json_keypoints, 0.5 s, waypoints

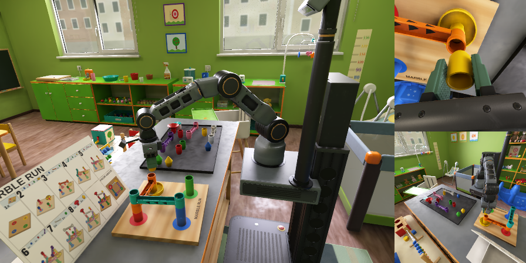R 533 280 154, -1 0 -100, 50 -86 -1, 33. Base. Camera 145 996 624, 24 -89 -40, -97 -24 -4
{"arm": {"points": [533.5, 279.8, 273.6, 519.5, 303.2, 153.7, 546.1, 257.5, 153.4]}, "base": [0.0, 0.0, 0.000]}

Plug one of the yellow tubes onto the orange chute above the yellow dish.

{"arm": {"points": [535.4, 292.9, 263.6, 529.6, 303.0, 143.7, 540.2, 284.8, 143.5]}}
